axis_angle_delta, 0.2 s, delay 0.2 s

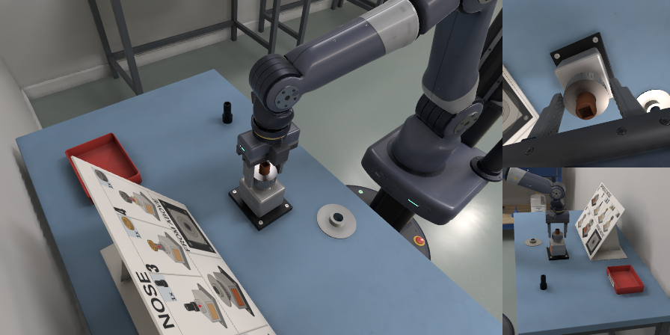R 540 -130 108, 0 0 -100, -99 11 0, 64. Camera 837 156 612, -43 -48 -76, -78 62 6

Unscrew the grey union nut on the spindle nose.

position: 0.0 0.0 0.0; rotation: 0.00 0.00 -1.00 50.3
